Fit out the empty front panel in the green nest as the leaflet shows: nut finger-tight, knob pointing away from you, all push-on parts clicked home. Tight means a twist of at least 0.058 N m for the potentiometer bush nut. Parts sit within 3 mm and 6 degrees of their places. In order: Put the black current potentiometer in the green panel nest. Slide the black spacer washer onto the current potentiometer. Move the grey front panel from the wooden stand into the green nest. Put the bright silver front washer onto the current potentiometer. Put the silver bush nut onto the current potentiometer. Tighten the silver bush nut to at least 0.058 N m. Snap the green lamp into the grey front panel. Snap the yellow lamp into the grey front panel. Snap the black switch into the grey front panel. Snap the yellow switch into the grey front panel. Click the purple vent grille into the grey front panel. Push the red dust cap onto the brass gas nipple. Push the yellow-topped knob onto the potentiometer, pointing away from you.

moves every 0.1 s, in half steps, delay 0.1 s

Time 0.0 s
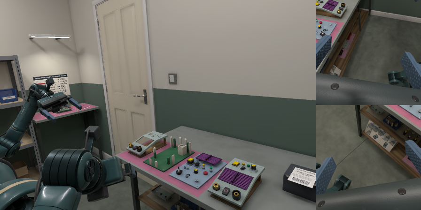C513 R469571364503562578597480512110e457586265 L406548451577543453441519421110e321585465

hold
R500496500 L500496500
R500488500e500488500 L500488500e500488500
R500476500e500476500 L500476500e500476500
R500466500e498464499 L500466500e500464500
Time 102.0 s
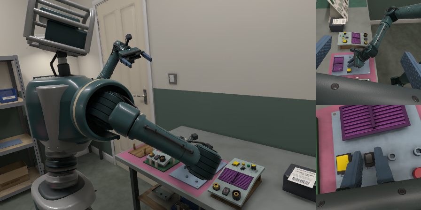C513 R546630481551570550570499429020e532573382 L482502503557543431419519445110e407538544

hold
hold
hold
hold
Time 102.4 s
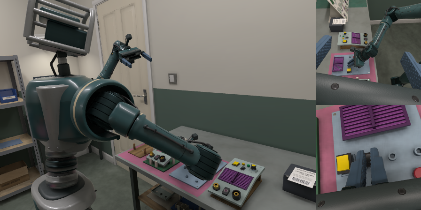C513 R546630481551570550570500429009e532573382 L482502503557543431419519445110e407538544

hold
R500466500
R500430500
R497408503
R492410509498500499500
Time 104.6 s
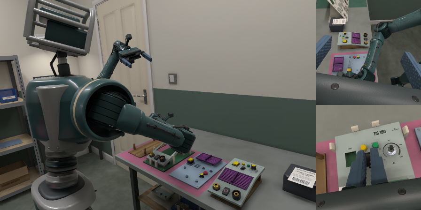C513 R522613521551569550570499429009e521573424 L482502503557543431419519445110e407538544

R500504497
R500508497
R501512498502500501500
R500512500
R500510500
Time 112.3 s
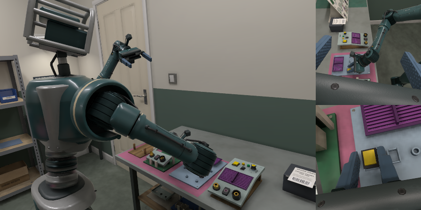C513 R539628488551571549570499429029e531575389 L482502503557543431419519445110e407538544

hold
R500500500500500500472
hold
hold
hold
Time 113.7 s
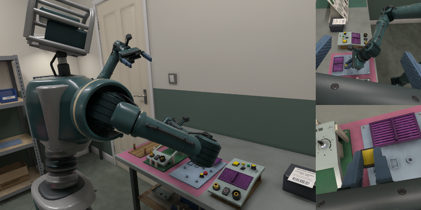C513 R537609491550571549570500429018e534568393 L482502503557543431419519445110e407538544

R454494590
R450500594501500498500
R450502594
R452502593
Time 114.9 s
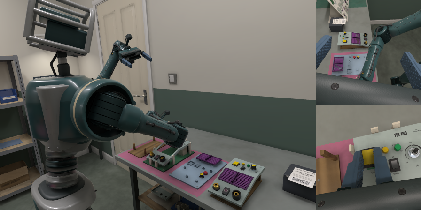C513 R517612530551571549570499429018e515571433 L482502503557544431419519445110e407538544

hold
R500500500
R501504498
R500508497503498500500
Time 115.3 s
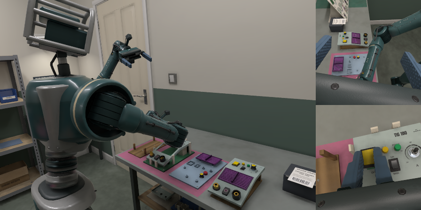C513 R517612530551571549570499429018e515571433 L482502503557543431419519445110e407538544

R498512499
R500512500
R500512500
R500512500
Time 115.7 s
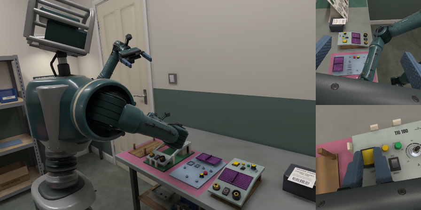C513 R517614530551570550571499429018e515572432 L482502503557543431419519445110e407538544

R502512501
R500510500
R500510500
R500512500
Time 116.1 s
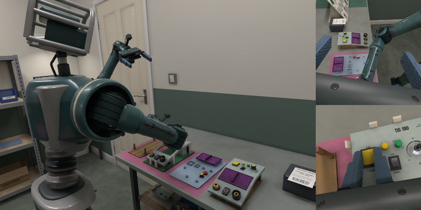C513 R517617530551570550571499429018e515573432 L482502503557543431419519445110e407538544

R500510500
R500510500
R498514499
R498518499
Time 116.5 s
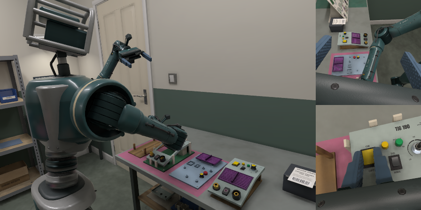C513 R517618530551569551571499429018e515573432 L482502503557543431419519445110e407538544

R498522499
R498526499
R498526499
hold
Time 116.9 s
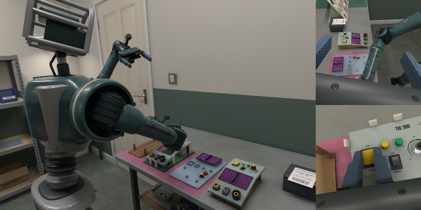C513 R517618530552569551571499429018e514574431 L482502503557544431419519445110e407538544

hold
R498514499
R500504500497500503510
R500500500497500503507
hold
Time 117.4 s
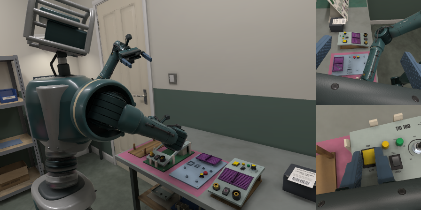C513 R517618530551569551571499430026e514574431 L482502503557543431419518445110e406538544

hold
R501496498500500500507
R507474495499500502500
R517452486
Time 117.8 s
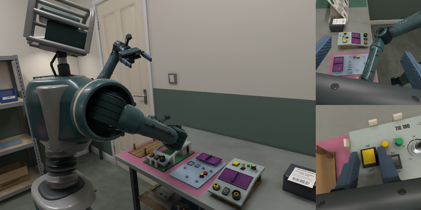C513 R517617530551570550571500429032e515573431 L482502503557543431419518445110e407538544

R542460467497500503500
R566484448496502505500
R579498439495502503500
R580500437495500503500
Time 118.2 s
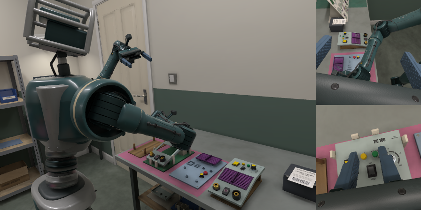C513 R527611522549572549570500429032e522570425 L482502503557543431419519445110e407538544

R579500439496500505500
R580500437496500505500
R580502437496500505500
R579502439496500505500
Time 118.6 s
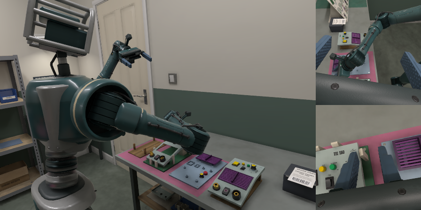C513 R544611508547575546570500429032e531568410 L482502503557543431419519445110e407538544

R579502439496500505500
R575504440495500503500
R563514451495500503500
R546528465496500505500
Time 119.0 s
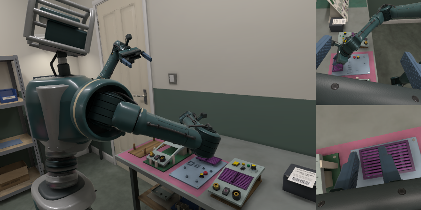C513 R560611495545578544571500429032e536564397 L482502503557543431419519445110e407538544

R525542480
R508550491497500503500
R498542499
R499524502
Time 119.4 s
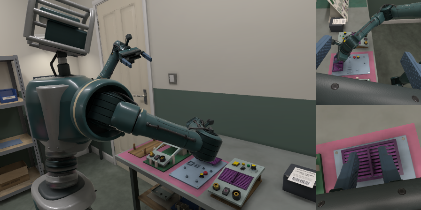C513 R564620492543580543571500429032e536565394 L482502503557543431419519445110e407538544

R500510500
hold
hold
R497518503499500502484
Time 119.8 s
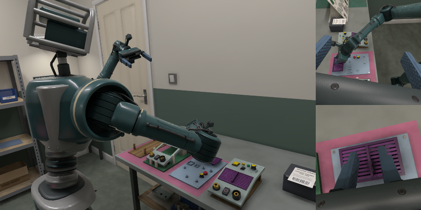C513 R564622492543580543571500429032e535566394 L482502503557543431419519445110e407538544

R495534503
R495540503
R499530502498502499500
R500518500
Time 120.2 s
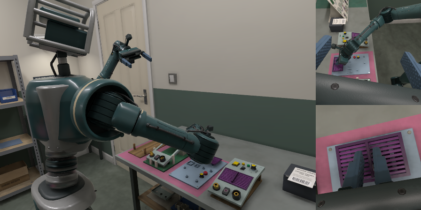C513 R564628492542580542570500429016e534568396 L482502503557543431419518445110e407538544

R500506500500500500500
hold
hold
R500500500500500500484
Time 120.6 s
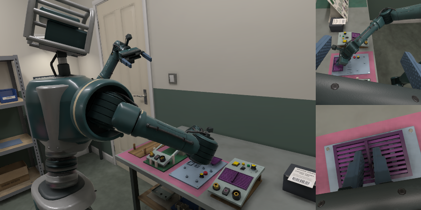C513 R564630492543580542570500429016e533569396 L482502503557543431419519445110e407538544

hold
hold
hold
hold
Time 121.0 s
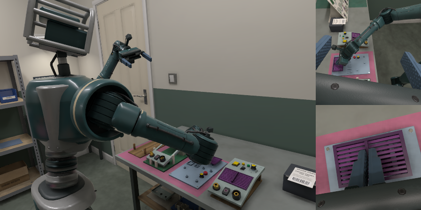C513 R564630492543580542570500429004e533569396 L482502503557543431419519445110e407538544

hold
R500462500501500498500
R499424502503500497500
R493404502504500495500
R480412504505500494500
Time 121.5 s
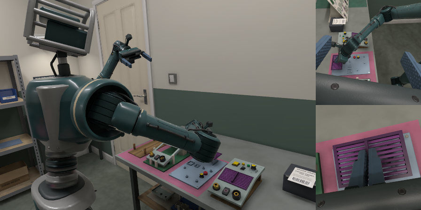C513 R563620492544579543570500429004e535566395 L482502503557543431419519445110e407538544

R453438512507500492500
R426466518507500492500e491516511
R404488523508500494500
R395498523508500494500
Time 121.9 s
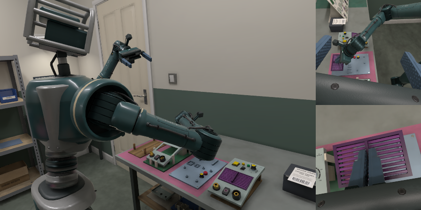C513 R552608495548575546570499429004e536565395 L482502503557543430419518445110e407538544

R391502525508500494500
R391502525507500492500
R393502524507500492500
R393502524507500492500
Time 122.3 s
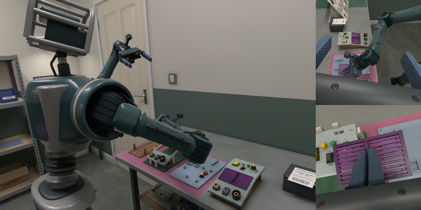C513 R529608501551570550570499429004e531572402 L482502503557543431419518445110e407538544

R400504525508500494500
R412510522508500494500
R443528520508500494500
R473544516505500494500
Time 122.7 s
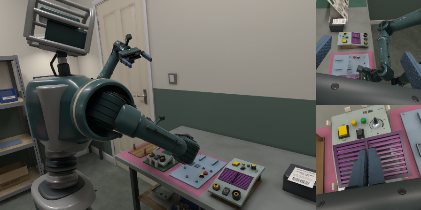C513 R509610506555564554570499429004e523578413 L482502503557543431419518445110e407538544

R494538510
R500522506501498498500
R503510503
hold
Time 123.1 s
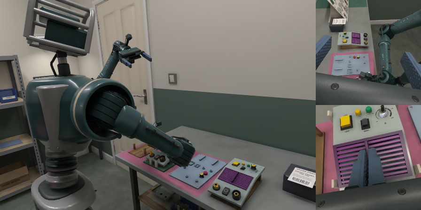C513 R508617508556562555571499429004e519581415 L482502503557543431419519445110e407538544

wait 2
R500502500
R502506501
R502510501502502501500
R502510501
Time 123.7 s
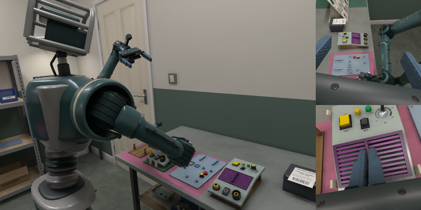C513 R508617508556562555571499429004e519581415 L482502503557543431419519445110e407538544

R500510503500500500500
R500512503
R502512501
R503512500
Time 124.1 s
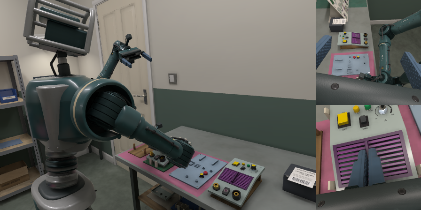C513 R509620509557561555570499429004e518582415 L482502503557543431419519445110e407538544

R503518500
R503522500
R504526501
R504532501
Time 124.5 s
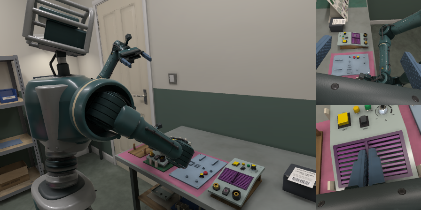C513 R509620509557560556570500429004e518582415 L482502503557543431419519445110e406538544

R504532501
hold
hold
R503516500
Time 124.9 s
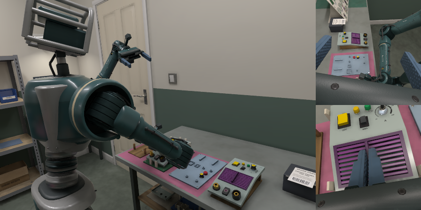C513 R509620509558559557570500429004e518583414 L482502502557544431419519445110e406538544

R500504500495500503512
R500500500
hold
hold
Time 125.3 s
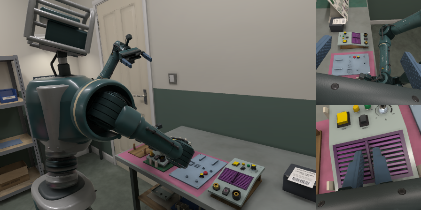C513 R509620509557561555570499429016e518582415 L482502503557543431419518445110e406538544

R498494499
R496468489499500502500
R498444477497500503521
R523452461495500506500
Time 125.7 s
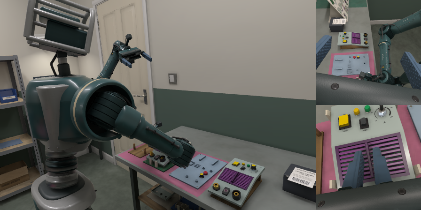C513 R508616507556562555570499429016e519582415 L482502503557543431419518445110e407538544

R550478445493500508500
R567494434493500508500
R573498431495500506500
R574500429493500505500
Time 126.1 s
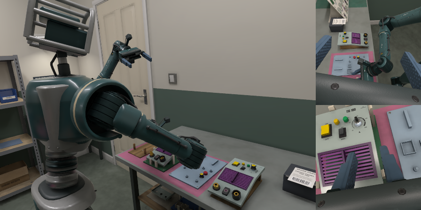C513 R519611495553567552570500429037e527577404 L483502503557543431419519445110e407538544

R574500429492500506500
R576500431493500508500
R576500431493500508500
R574500429492500506500
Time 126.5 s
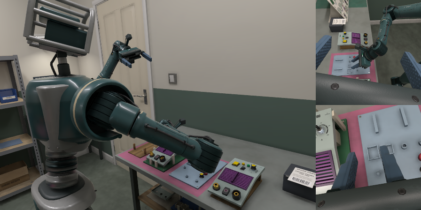C513 R534610480549571549570500429037e534569385 L482502503557543430419519445110e407538544

R573500431492502506500
R569506435495502506500
R560514443495500506500
R540530460492500506500
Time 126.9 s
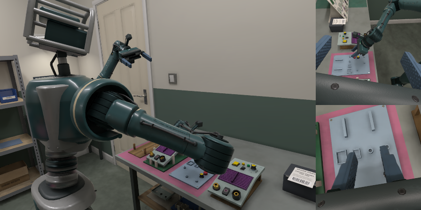C513 R549611466546576546570500429037e536560369 L482502503557543430419519445110e406538544

R521546479492500506500
R508556491493500508500
R503556497495500506500
R498542499
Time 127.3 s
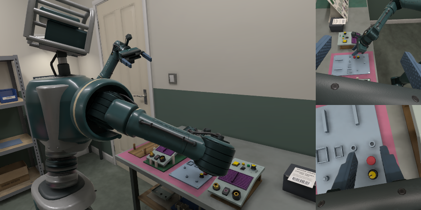C513 R553621461542580542570501429037e535559365 L482502503557543431419518445110e407538544

R498524499
R500510500
hold
hold
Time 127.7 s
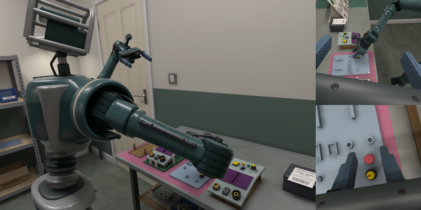C513 R553625461542581541570500429037e534561366 L482502503557543431419519445110e407538544

hold
R499518504500500500492
R499536507
R499542507
R500532503
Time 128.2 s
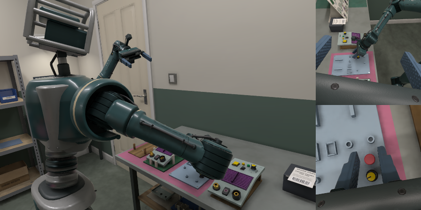C513 R553629462542581541570500429029e534563367 L482502503557543431419519445110e407538544

R497518500
R498506499
hold
R500500500497500500471
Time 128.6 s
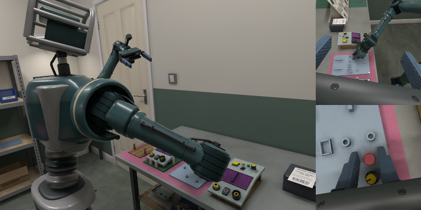C513 R553633463542581541570500429029e533565368 L482502503557543431419519445110e407538544

R500500500
R500500500500500500500
hold
hold
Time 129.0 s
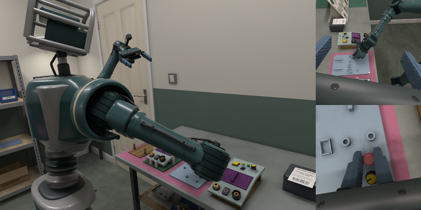C513 R553633463542581541570500429018e533565369 L482502503557543431419519445110e407538544

hold
R502466501501498498500
R502432501500494497500
R497408503501492496500
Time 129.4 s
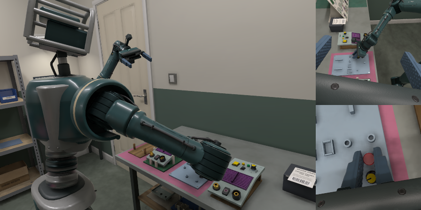C513 R553629463542581542571500429018e534564368 L483502503557543431419518445110e406538544

R489410506502490494500
R470428516504488493500
R450454528504486493500
R429478539504486493500
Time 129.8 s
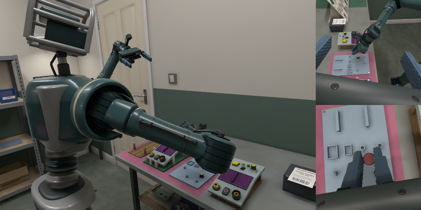C513 R549612465542578546576498435018e536558365 L482502503557543431419519445110e407538544

R414494548504486493500
R407500549504488493500
R406500548504488493500
R407500547505488494500
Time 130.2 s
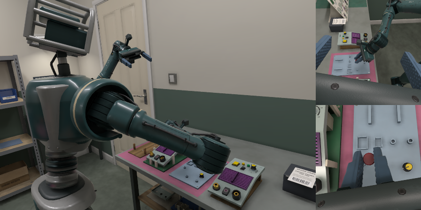C513 R531610475541575552582495443018e535564374 L482502503557543431419518445110e407538544

R407502549505486494500
R407502549504486495500
R406500548504488495500
R406500548505488494500
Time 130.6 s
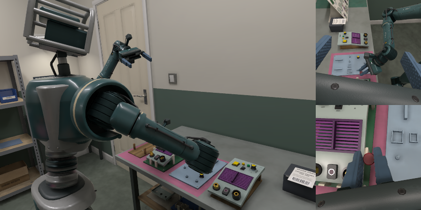C513 R511611485539571558587493451018e532572389 L482502503557544431419518445110e407538544

R407500549505486494500
R411502548505486494500
R417506545505486494500
R440518536505488494500
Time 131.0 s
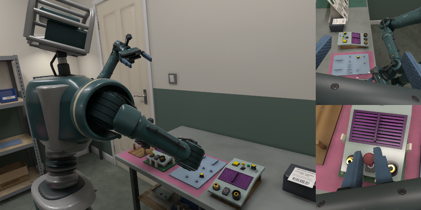C513 R492611496537567564591490459018e525579404 L482502503557544431419519445110e407538544

R464528527505488494500
R486528517
R498520506
R502510501
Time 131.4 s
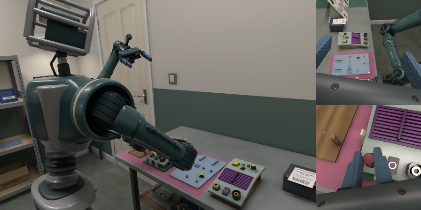C513 R486616501535564568593488464018e520582410 L482502503557544431419519445110e407538544

hold
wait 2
R502502501
R502506501
R502508504500500503500
